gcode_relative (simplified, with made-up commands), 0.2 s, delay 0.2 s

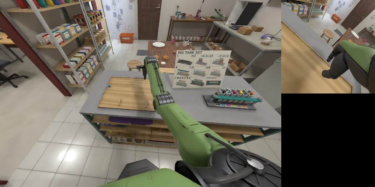R 748 -184 81, 0 1 -100, 100 -7 0, 19, tips 15 23 125, 15 71 126, 6 43 74, -10 40 66. Base. Camera 127 -17 584, 65 -14 -75, -21 -98 0

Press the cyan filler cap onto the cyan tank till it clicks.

G91 G1 X0.3 Y0.8 Z0.9
M100 (base) 0.0 0.0 6.3
